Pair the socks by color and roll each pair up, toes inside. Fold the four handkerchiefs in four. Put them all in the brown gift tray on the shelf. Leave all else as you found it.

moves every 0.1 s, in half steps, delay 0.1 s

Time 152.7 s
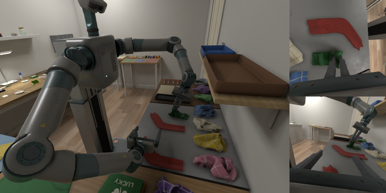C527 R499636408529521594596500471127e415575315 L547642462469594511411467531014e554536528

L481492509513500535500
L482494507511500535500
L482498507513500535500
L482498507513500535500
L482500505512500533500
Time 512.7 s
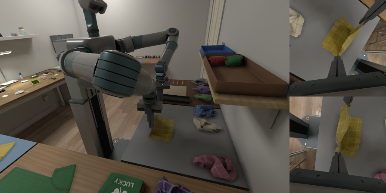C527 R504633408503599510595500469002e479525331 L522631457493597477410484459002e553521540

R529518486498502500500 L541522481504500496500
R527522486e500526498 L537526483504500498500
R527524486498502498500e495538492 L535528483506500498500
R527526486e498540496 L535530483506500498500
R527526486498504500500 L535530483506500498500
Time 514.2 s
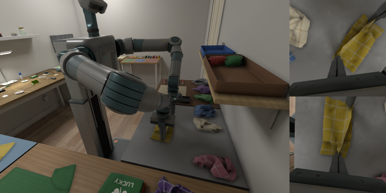C527 R519651401503600508594500465002e482538333 L541651448497599490409493458002e554536525

hold
hold
hold
R500498500500500500510 L500500502500500500510
R504500498500500500519 L504500504502500500516
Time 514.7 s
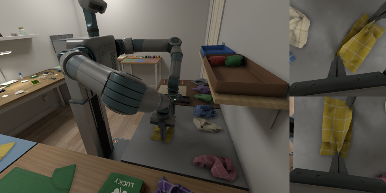C527 R519651401503600508594500465003e482538333 L541651448498599490409494458002e554537524

R510500497 L506502506
R514502495500500500514 L511502507504500500511
R516502495 L513502507506502500500
R516502495498500500507 L513502507506502500505
R514500497 L508500505
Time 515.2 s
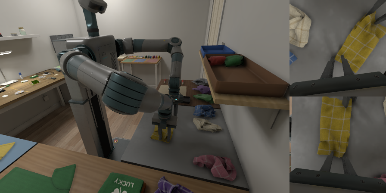C527 R522652400503600508594500465042e482539333 L543652449498600493409495458034e554537523

R510500497 L506500506504500500500
hold
hold
hold
R498488502502500500500 L500488502498502498500
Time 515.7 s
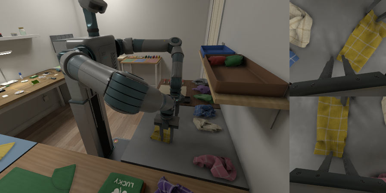C527 R524652399503600508594500465042e483539334 L544652450497600495409496458034e554536523

R498476502502500500497 L498476502496506498497
R494462502506500498500 L490462497492514499500
R488456505508500497491 L479456489488520499495
R481464509510498497500 L463464481484526499500e501484516
R473476514510498497492 L450478472482530499493e498494506
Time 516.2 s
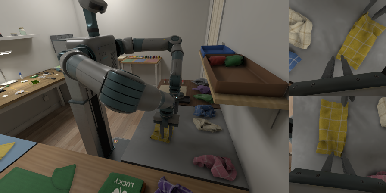C527 R523646400504599511594500465032e479535330 L542646448498599490406495467026e554532526

R469490516510496497500e477502482 L439488466480534499500
R467496516512498497492e472506478 L435496465480536499494
R467494516512496495500 L435492463480536499500
R465496517512498495494 L433496463480534499497
R465498517512498495500 L435496457480532499500
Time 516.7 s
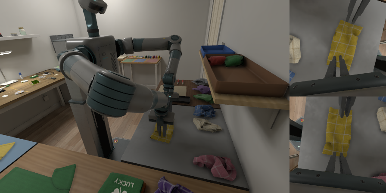C527 R517644402506598519595501467016e474536327 L531644442495597478401493491013e554533526

R465500517512498497500 L436500452480530497500
R465504519510498497500 L438504446482528495500e498528466
R467504518510498497500 L440506442484528495500
R467506518510498495500 L441506438484526495500
R469508516510498495491 L444508442486524495491
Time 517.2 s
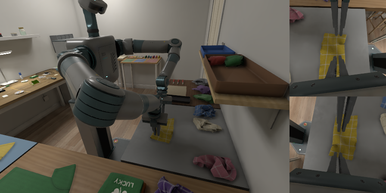C527 R509644406509596528595500469009e466540322 L516645429490593465402496517009e554541518

R473512514508498497500 L455512453488520495500
R479516512506498498500 L466518466492516497500e494524468
R489524509 L481522481494508498500e495522480
R494528504502500500500 L489526493
R496524502 L496522498
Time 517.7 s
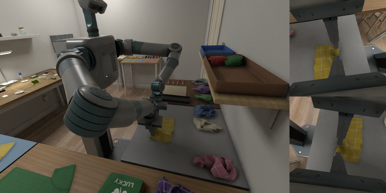C527 R504648408510594533596500470000e463545321 L508649420488591460404500529000e552547512

R498516502 L498516500
hold
hold
hold
hold
hold
